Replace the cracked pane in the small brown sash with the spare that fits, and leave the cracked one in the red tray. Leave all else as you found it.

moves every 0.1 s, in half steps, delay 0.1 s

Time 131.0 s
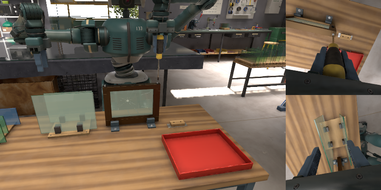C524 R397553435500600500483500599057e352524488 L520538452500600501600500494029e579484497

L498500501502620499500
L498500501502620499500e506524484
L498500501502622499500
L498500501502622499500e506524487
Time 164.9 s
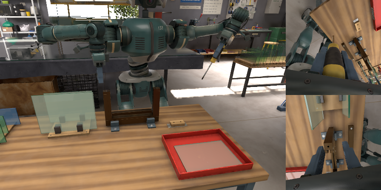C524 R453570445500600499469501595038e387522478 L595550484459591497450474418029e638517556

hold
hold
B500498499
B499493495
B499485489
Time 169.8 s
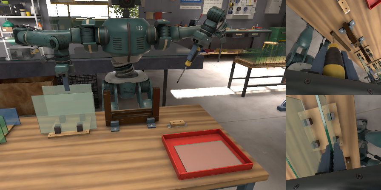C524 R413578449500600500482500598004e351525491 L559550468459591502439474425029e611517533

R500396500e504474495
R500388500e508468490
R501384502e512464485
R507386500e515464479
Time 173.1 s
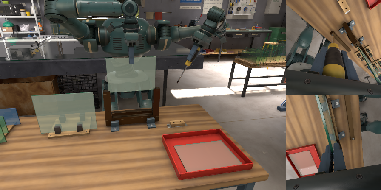C524 R489549446500600501483499598004e414496451 L559550468459591502439474425029e611517533

hold
R500510500
R500528500
R498552501
R500570500
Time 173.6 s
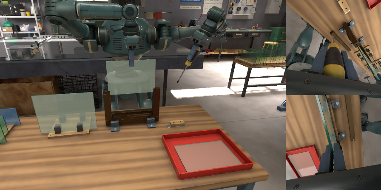C524 R489555446500600501483500598004e414498450 L559550468459591502439474425029e611517533

R500578500
R500578500e504530488
R500578500e505530490
R499576498e505532490
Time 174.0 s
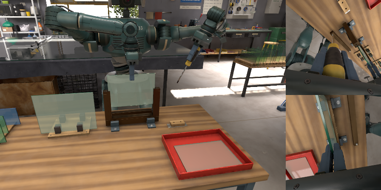C524 R489572446500600501483499599004e415506447 L559550468459591502439474425029e611517533

R499566498
R499548498
R499532498
R499518498
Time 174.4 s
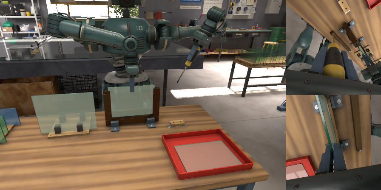C524 R489584446500600501483499598004e416511446 L559550468459591502439474425029e611517533

hold
R499502498
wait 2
R499504498500500500526
hold
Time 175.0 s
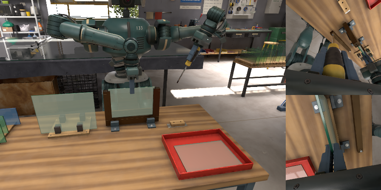C524 R489585446500600501483499598004e416512446 L559550468459591502439474425029e611517533

hold
hold
hold
hold
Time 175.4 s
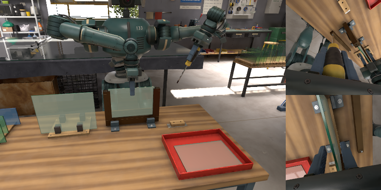C524 R488585446500600501483499598030e416512446 L559550468459591502439474425029e611517533

hold
hold
R500492500
R500480500
R500460500
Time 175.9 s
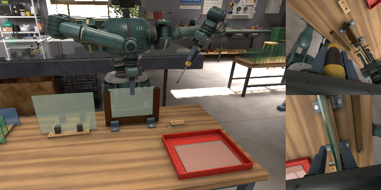C524 R488583446500600501483499598030e416511446 L559550468459591502439474425029e611517533

R501436502
R499428503498500501504
R498436508
R495466522500500500505
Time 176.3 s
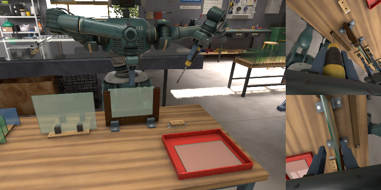C524 R489571446500600500483500599034e415506447 L559550468459591502439474425029e611517533

R492504539
R489538560500500500505e497502499
R486562578e505508497
R484580582500500500505
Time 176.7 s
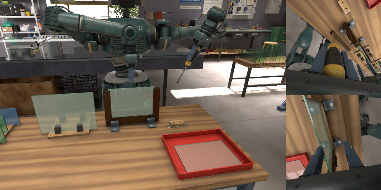C524 R486576459500600500483500598042e414505448 L559550468459591502439474425029e611517533

R486596571
R489600550
R495598529
R499580513500500500503
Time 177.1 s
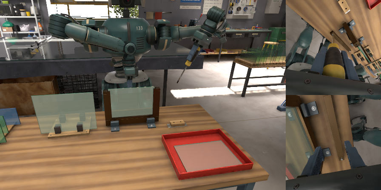C524 R484596470500600500483500599047e419514445 L559550468459591502439474425029e611517533

R499554503
R500530500
hold
R500502500
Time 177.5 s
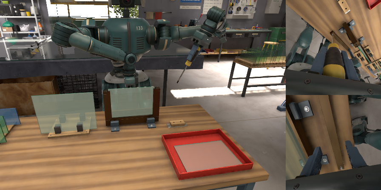C524 R484604471500600500483500599050e421519444 L559550468459591502439474425029e611517533

hold
hold
R500514500
R500532500
R500558500e518530498
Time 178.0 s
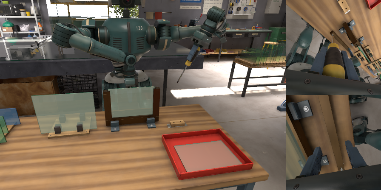C524 R484607471500600500483500599050e422521444 L559550468459591502439474425029e611517533

R499578498
R500580500
R500568500
R500552500
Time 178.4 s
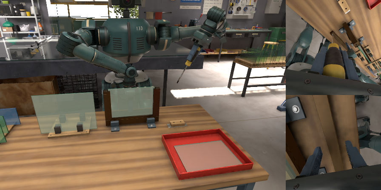C524 R484623471500600500483500598050e425531444 L559550468459591502439474425029e611518533

R502538499
R500520500
hold
hold
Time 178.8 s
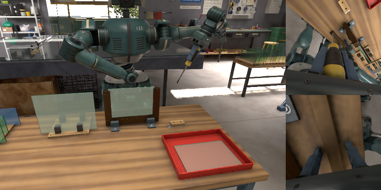C524 R484628470500600500483500598050e426534444 L559550468459591502439474425029e611517533

R500502500500500500460
R500502500500500500460
R500502500500500500460
R500502500500500500460
R500502500500500500466
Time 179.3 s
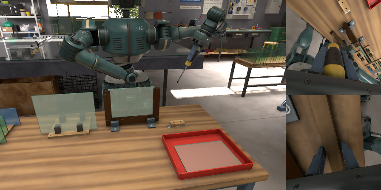C524 R484628470500600501483499598025e426534444 L559550468459591502439474425029e611518533

hold
hold
hold
R500488500
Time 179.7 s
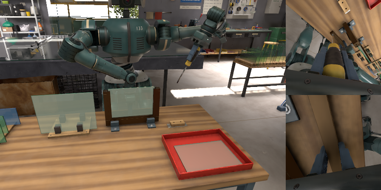C524 R484628470500600501483499598024e426534444 L559550468459591502439474425029e611518533

R500470500
R500438500
R498410501e483434499
R500390500
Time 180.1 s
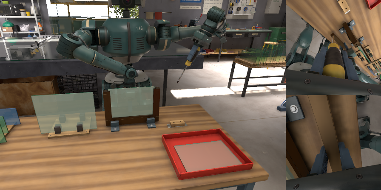C524 R484619470500600500483500599024e425530444 L559550468459591502439474425029e611518533

R500380500
R498378501
R499378498
R502382484
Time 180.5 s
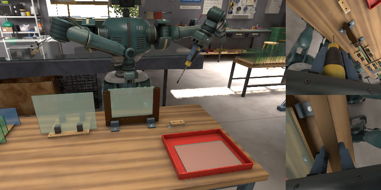C524 R484594470500600500483500598024e419514445 L559550468459591502439474425029e611517533

R507390467
R513414439e481464515
R515440416e489480509
R516460411
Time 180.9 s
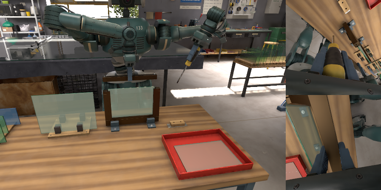C524 R486572458500600501483499598024e413503449 L559550468459591502439474425029e611517533

R514478419
R510508446
R506530472
R503538491
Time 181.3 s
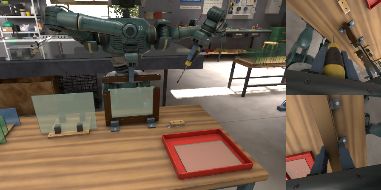C524 R488572446500600501483499599024e415505448 L559550468459591502439474425029e611517533

R501532497
R500518500
R498506501
hold
